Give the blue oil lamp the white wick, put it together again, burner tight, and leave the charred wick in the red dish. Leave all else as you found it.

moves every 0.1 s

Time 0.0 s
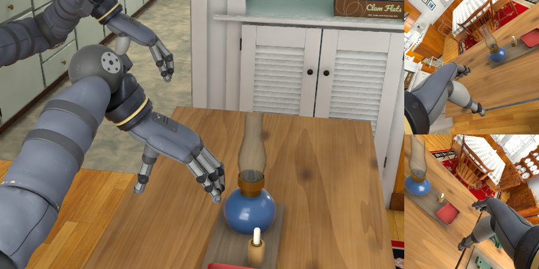C528 R486613424500600500600500497096t515488623i521606624m504606625r487607622l472604602e435596355 L463606523500600500400500503096t515512623i521394624m504394625r487393622l472396602e400598582

hold
Lt500501499i500498499
Lt500508497i500491496m500495498r500498499
Lt499515492i500484491m500490494r500492495l499495497
Lt500519487i500479485m500482487r500485490l499489492
Lt501517487i500483488m500482486r500483488l498483485
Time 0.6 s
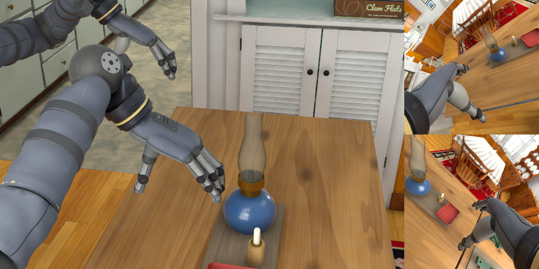C528 R486613424500600500600500497096t515488623i521606624m504606625r487607622l472604602e435596355 L463606523500600500400500503096t515526616i521380618m504384619r487385617l471391599e400598582

Lt500510491i500490490m500487490
Lt500506494i500495494m500493494r500492494
Lm500497498r500494495l500496495
Ll499496495
hold
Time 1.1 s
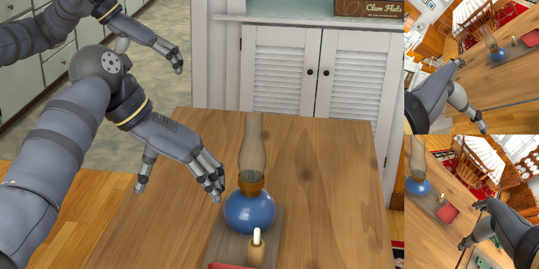C528 R486613424500600500600500497096t515488623i521606624m504606625r487607622l472604602e435596355 L463606523500600500400500503096t516536607i521370607m504370608r487370605l470378587e400598582

Ri501500500r500489501l500498501
Ri502500500m501500500r500458494l502476507
Ri502500500m502500500r502437467l506446496
Rm502500500r503450448l507439468
Rr502477457l505462455
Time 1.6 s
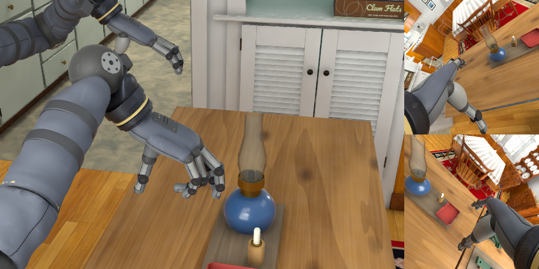C528 R486613424500600500600500497096t515488623i523605624m506606625r489543591l477549597e435596355 L463606523500600500400500503096t516536607i521370607m504369608r487369604l470377585e400598582

Rl501489465
Rl500500486
Rr500500498l500502495
Rr500500498l500501497 B500500503
Rr500500498 B500500512
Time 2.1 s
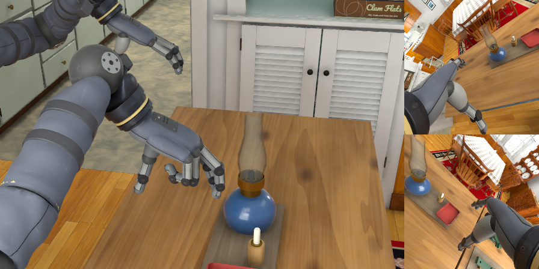C528 R486613424500600500600500497096t515488623i523606624m506606625r490539569l478539561e435596355 L462606523500600500400500503096t516536607i521370607m504369608r487369604l470377585e399598582

Rr500500498l501500499 B500500525
Rl501500499 L499500502 B500500538
R500500503 B500500548
Rr500501499 B500500558
B500500565
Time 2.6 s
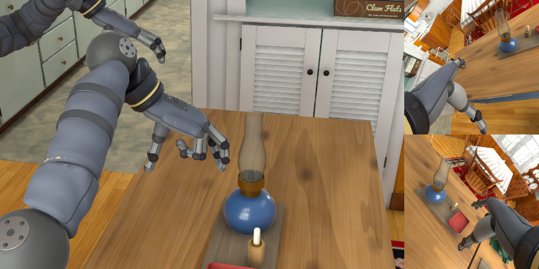C528 R489613442500600500600500510096t515488623i523606624m506606625r490539567l479539560e448596369 L453606537500600500400500490096t516536607i521370607m504369608r487369604l470377585e379598588

R499499500r500501499 L499500500 B500500571
B500500575
R499499501 B500500577
B500500577
R500500500 B500500575
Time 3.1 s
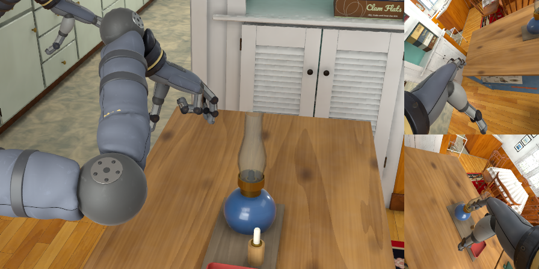C528 R485613481500600500593500537096t515488623i523606624m506606625r490540567l479539560e467596401 L425606563500600500407500463096t516536607i521370607m504369608r487369604l470377585e339598592

B500500571
B500500565
B500500557
B500500547
R501500498 B500500536
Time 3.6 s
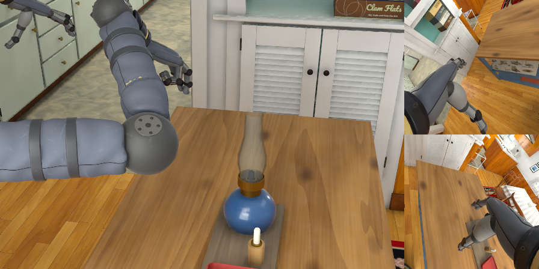C528 R474613514500600500581500558096t515488623i523606624m506606625r490540567l479539560e475596430 L395606578500600500419500442096t516536607i521370607m504369608r487369604l470377585e307598587

L501499499 B500500525
L502499499 B500500513
R501500498 B505500503
B518500499
B532500499
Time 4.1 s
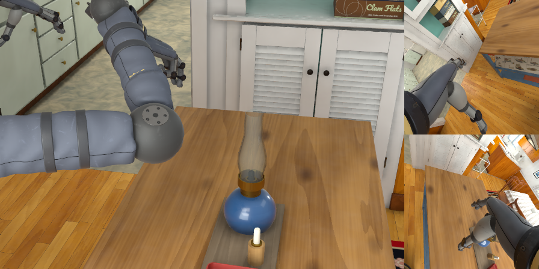C528 R471612523501600500577499563096t515488623i523606624m506606625r490540567l479539560e479596438 L389605582501600500423501437096t516536607i521370607m504370608r487369604l470377585e303598587

B537500499
L505503504 B531500499
B516500499
hold
hold
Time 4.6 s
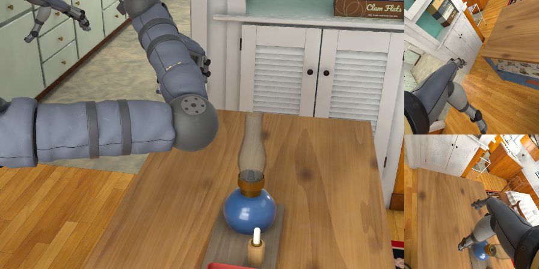C528 R484614533499600499578501563096t515488623i523606624m506606625r490540567l479539560e488596445 L402607593499600499422499437096t516536607i521370607m504369608r487369604l470377585e313598595

hold
hold
hold
hold
hold
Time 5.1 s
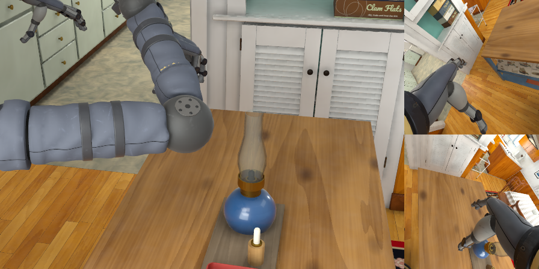C528 R482613531500600500578500563096t515488623i523606624m506606625r490540567l479539560e488596445 L400606591500600500422500437096t516536607i521370607m504370608r487369604l470377585e313598594

hold
hold
R504499497500501500500t500503501i500494501m500497500 L510505493498500498500
R509498493500502500500t500511501i500485501m500488500 L520510485495499495500
R509497490500502500500t500512501i501486501m500488500 L528513475494499492500
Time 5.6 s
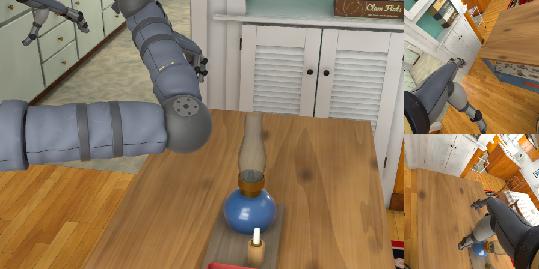C528 R483612530500600500578500562096t515489624i523601625m506604625r490540567l479539560e488596443 L402607588502600498423500437096t516536607i521370607m504369608r487369604l470377585e316599595

R508495489500502500500t500512500i501496500m500488500 L532515469493499491500
R510494487500503500500t500504500i500498500m500495500 L535516467492499490500
R513494485500503500500i500499500m500499500 L536518468491499490500
R515494484500503500500t500507501i500494500m500497500r500500498l500500499 L536518468491499490500
R514493483500504500500t500502500i500499500m500498500r500500499l500499500 L536517467492499489500
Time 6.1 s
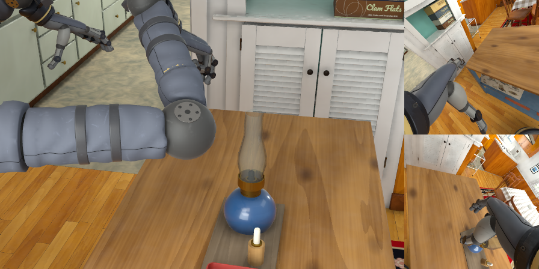C528 R489610523500600500581500559074t515502625i524591626m506592625r490540566l479539560e489595437 L421615572519597483424504435096t516536607i521370607m504370608r487369604l470377585e330609596

R514493482500504500500t500507500i500498500m500496500r500500499l500500499 L536517467492499489500
R514493482500504500500t500498500i500502500m501500500r500500501l500500501 L536518467491499490500
R515493483500504500500t500498500i500501500m500501500 L536518468491499490500e528524491
R515493483500503500500 L536518468492499490500e527525489
R515493482500503500500 L535518468492499489500e527528485
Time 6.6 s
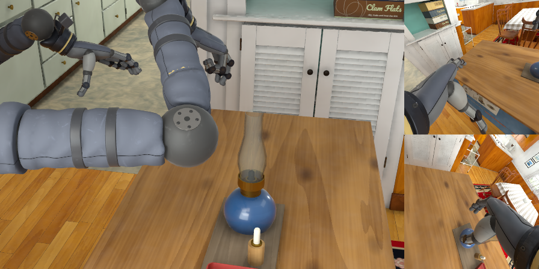C528 R497605513500600500585500552070t515504625i524589626m506590625r490540566l479539560e490593428 L443625552539586468427508432096t516536607i521370607m504370608r487369604l470377585e346622592

R514493482500504500500 L535518467492499489500e526530482
R514493482500504500500 L536518467492499490500e526530479
R515493483500504500500 L536518467491499490500e525531475
R515494483499504500500 L536518467491498489500e523531473
R515494483499503500500 L536519467492498489500
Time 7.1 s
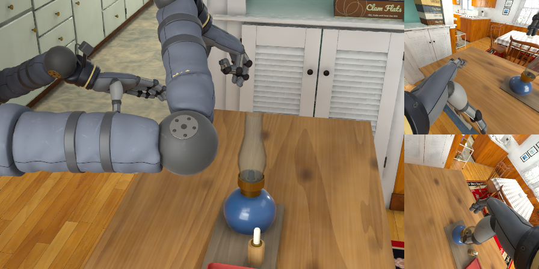C528 R506602503500600500589500546070t515504625i524589626m506590625r490540566l479539560e490592421 L464635533555571456430511429096t516536607i521370607m504370608r487369604l470377585e360638580

R514494483500503500500 L536519468492499490500
R514495482500503500500 L536518468491499490500
R514498483500502500500 L536518467491499489500e517526463
R514501484500502500500 L536519467492498489500e516524460
R513503484 L536519468492498490500e516522457
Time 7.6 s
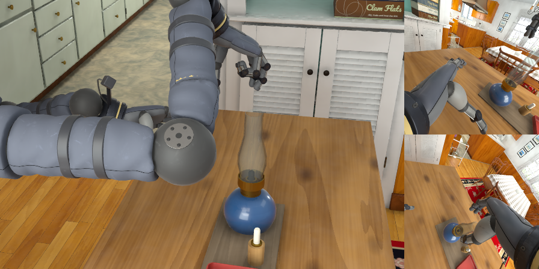C528 R512600495500600500591500542070t515504625i524589626m506590625r490540566l479539560e489592413 L482643517567554448433513427096t516536607i521370607m504370608r487369604l470377585e370652560

R513503484 L536520468492499490500e515520454
R511503487 L536520469492499491500e515516453
R508503491 L534521471493498492500e516509458
R506503492 L526519478e516501474
R505502493 L518517486e514496488
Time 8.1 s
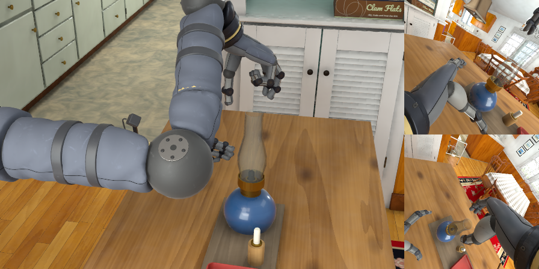C528 R519602487500600500591501541070t515504625i524589626m506590625r490540566l479539560e487593407 L502654498575535444437513423096t516536607i521370607m504370608r487369604l470377585e379658539

R503501496 L509509495e508496496
L503503500500500500500
L500500502
hold
hold
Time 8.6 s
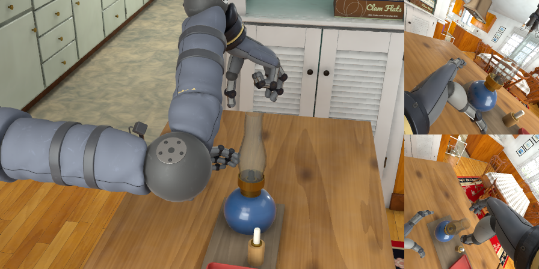C528 R520602486500600500591500541070t515504625i524589626m506590625r490540566l479539560e487593406 L505656497575535444437513423096t516536607i521370607m504370608r487369604l470377585e381657538

hold
L500500501
hold
L500499501
hold
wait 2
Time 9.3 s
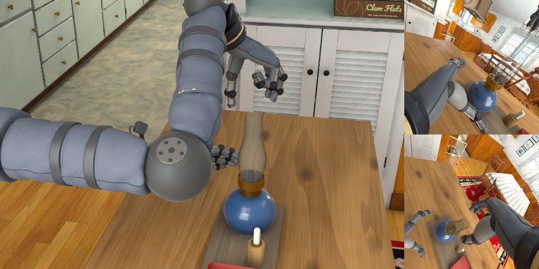C528 R520602486500600500591500541070t515504625i524589626m506590625r490540566l479539560e487593406 L505656497575535444437513423096t516536607i521370607m504370608r487369604l470377585e382657539

L500500500e502497505
Le506490514
Le509484521
Le511481523
Le512479522
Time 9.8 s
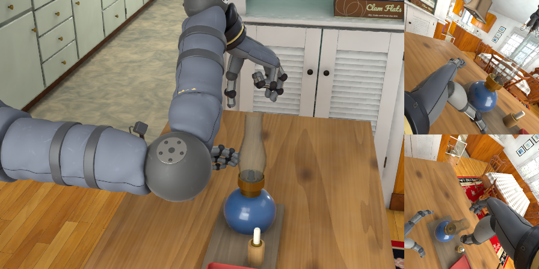C528 R520602486500600500591500541070t515504625i524589626m506590625r490540566l479539560e487593406 L505656497575534444437513423096t516536607i521370607m504370608r487369604l470377585e385652546

R500501500t500503500i500496500m500495500 L502501498t500496504i500505505m500505505r500505505l502505506e512480516
R501508499t500510500i500489500m500488500 L510505493t500488510i500512510m500512510r500512510l502511511e516484501
R502516499i500489500m500488500 L519510486500500500500i500512510m500513510r500513510l502511511e520487487
R502522499t500509500i500489500m500488500 L525512481t500490507i500513509m500513509r500513509l501512509e522491475
R501524499t500509500i500488500m500488500 L527513480t500494503i500513508m500513508r500513508l500511507e520494468
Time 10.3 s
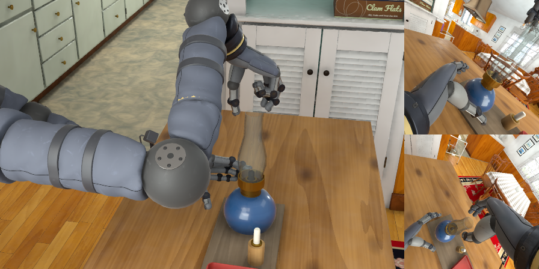C528 R520607486500600500591500541051t515513625i524579626m506578625r490540566l479539560e486595404 L511659493576534444437513423096t515525616i521381617m504381618r487381614l472388597e394644544

R500521499t500509500i500487500m500488500 L524511482t500496502i500513507m500513506r500512506l500509506e517496468
R499515500t500510500i500494500m500495500 L518508486t500496502i500512505m500513503r500512503l500508505e513496472
R499508501t500504500 L509504492t500495503i500512503m500512501r500511501e507498484
Rt500507498i499496498m500496498r500500498l500500499 L502501497t500492504m500498500r500506500l500502501e502499495
Rt501513496i499491497m500491496r500500497l501500497 Lt500491504r500500501l500502501
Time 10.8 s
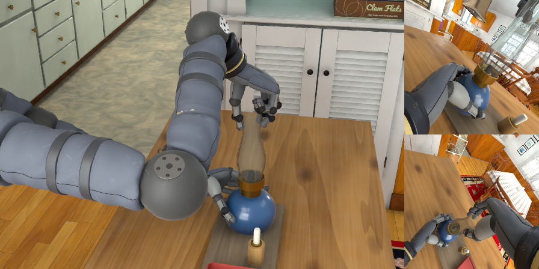C528 R520615486500600500591500541031t515522625i524568626m506569626r490540566l478539560e486598402 L520664487576534444438513423096t515516621i521401625m504396625r487399621l472401605e400642533

Rt502518495i499489497m500489496 Lt500497501m500503501r500502501l500503501
R500500499i499491498r500500497l501501497 Lt500491502i500507502m500508501r500504501
Rt501513497i499493499m500492498r500500497l501500497 Lt500484503i499512502m500510501
Rr500500497l500500498 L500500499t500481503i499513502r500505501
Rr500500497l500500498 Lt499481504i499518500m500514500r500506501l500502501
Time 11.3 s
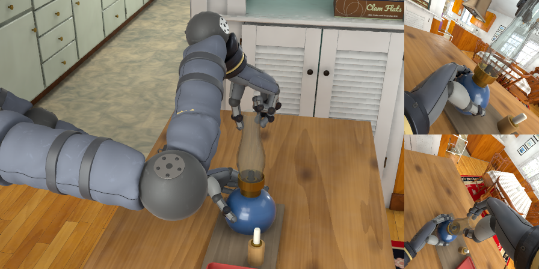C528 R520615486500600500591500541029t515522624i524565625m506567625r490540561l479540555e486598402 L520664486576534444437513423096t516512622i521401626m504396625r487397621l472405606e400642533

Rr500501497l500500498 Lt499478505l500504502
Lr501506501
R500498500m500493498r500501498l500501498 Li499515501m501512500
R499489499
R500478500500501500500 Li499514501l501499500
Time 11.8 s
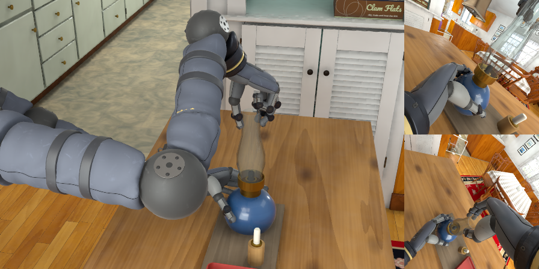C528 R520614486500600500591500541029t515522624i524565625m506567625r490541558l478541552e486597403 L520663487575534444437513423096t516516622i522403625m504397625r487398621l472407608e400642533

R503471503500502500500r500501499l500501499
R508472509500504500500
R519485521500510500500t501516497m500492497l500501499 Lt498475505i498515501l500501500
R529500531500515500500t501518496i498492498m499491497r499501499
R532509535500517500500t501520495i498491497m499490496
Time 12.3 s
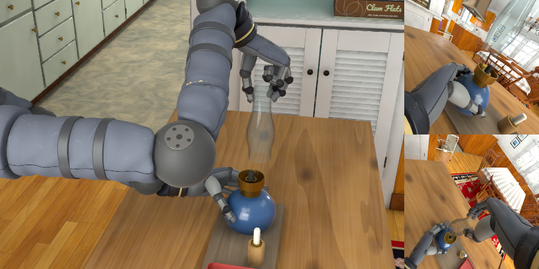C528 R526604493499600500595501531029t515522624i524565625m506567625r490542557l478542551e489592417 L520663487575535444437513423096t516515622i522403625m504397625r487398621l472407608e400642533

R530514532500516499500 Ll501501501
R524521527500512499500
R520530521500509499500
R515539515501506499500
R511545511e498524506
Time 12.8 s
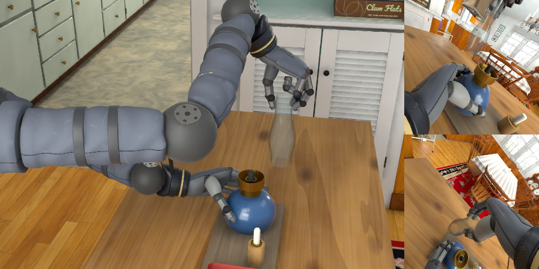C528 R540618508499600500600501508029t515522624i524565625m505567625r490542556l478542551e490595434 L520663487575534444437513423096t516515622i522403625m504397625r487398621l472407608e400642533

R508547507
R506545506
R504535504
R502525502
R501517500 Lt497475505m501512501r501505501l501501500
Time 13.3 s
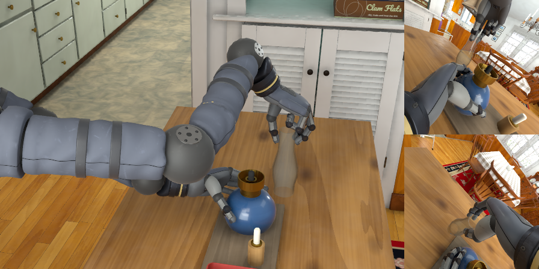C528 R543638511500600500600500507029t515522624i524565625m505566625r490542556l478542551e489605435 L520664487575534444437513423096t516515622i522403625m504397625r487398621l472407608e400642533

R500514500
hold
R500502500
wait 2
Rt501514497i499494498m500493498 Lt497471505i498518501m501513500r502505501
Rt500504499i500498499m500498499 Lt497459505i497524501m501517500r502507501
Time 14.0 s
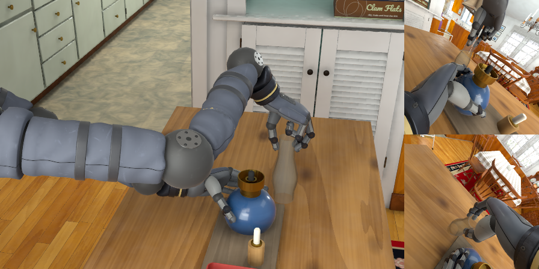C528 R543642511500600500600500507029t515522624i524566625m505567625r490542556l478542551e488607435 L520663487575534444437513423096t516515622i522403625m504397625r488398621l472406607e400642533

Rt500499500i500501500m500501500 Lt497457504i497525500
R500498499500499500500t500498500i500502500m500502500
R500487499t500497500i500503500m500503500 Lm501518500
R500476499500501500500t500496500i500505500m500505500
R498470498500504500500t500488500i500515500m500514500r500498503l500500503
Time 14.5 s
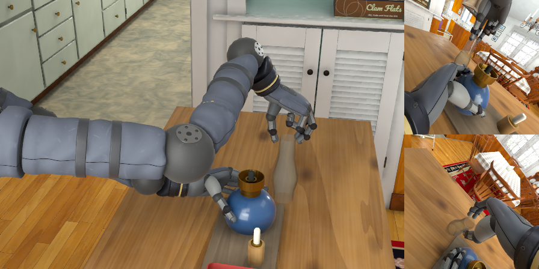C528 R543636511500600500600500507039t515517624i524571625m505572625r490542556l478542551e489604435 L520663486575534444437513423096t516514622i522403625m504397625r488398621l472406607e400642533

R495472495500506500500t500482500i500522500m500521500r500498506l501498505
R491483490500511500500i500519500m501518500r500498505l501497504
R488495485500516500500l501498504
R486502484500518500500r500500502l500500503
R486502484500518500500e501494495
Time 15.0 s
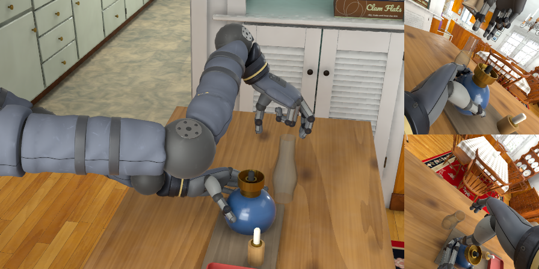C528 R537630505500600501598500481077t515501624i524592625m506592625r490540563l478540558e489601434 L520663486575534444437513423096t516514622i522403625m504397625r488398621l472406607e400642533

R485502484499518500500r500500502l500500502e501490494
R486501484499518501500r500500502e501489496
R486502484500517501500r500500502e501491496
R486501484500517500500r500500502e501492497
R485501484500518500500e501491498
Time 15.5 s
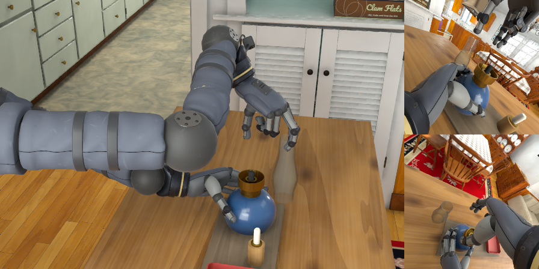C528 R529631496501600500587499450077t515500624i524592625m506592625r490540566l478539559e490596431 L520663486575534444437513423096t516514622i522403625m504397625r488398621l472406607e400642533

R486502484500518501500e501488498
R486501485500518501500e500480496 Le500500499
R486502484500518501500e500475496
R486502484500517500500e499474496 Le499500498
R488505486500515500500e498477496
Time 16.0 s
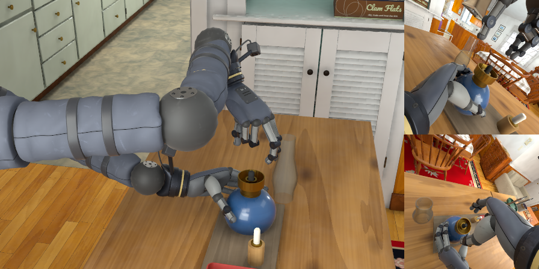C528 R522632489501600501568500427077t515500624i524592625m506592625r490540566l478539559e490586428 L520663486575534444437513423096t516514622i522403625m504397625r488398621l472406607e400641533

R493511491499510501500e499489500 Lt497459504i497526500m502518500l501502501
R497515497e499494500
R499513499500501501500e500498502
hold
hold
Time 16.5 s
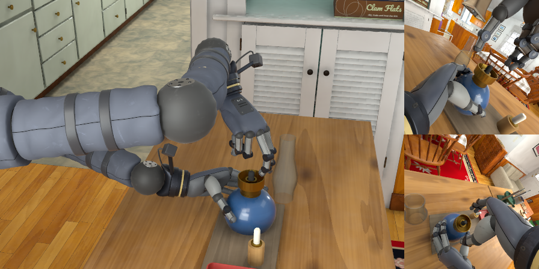C528 R520637486500600500561500421077t515500624i524592625m506592625r490540566l478539559e489582428 L520663486575534444437513423096t516514622i522403625m504397625r488398621l472406608e400642533

hold
R502511499t500505500i500495500m500496500e500500501
R503522497t500513500i500487500m500488500e500500501
R502526498t500513500i500487500m500488500e500499503
R500523499t500512500i500488500m500488500e500498505
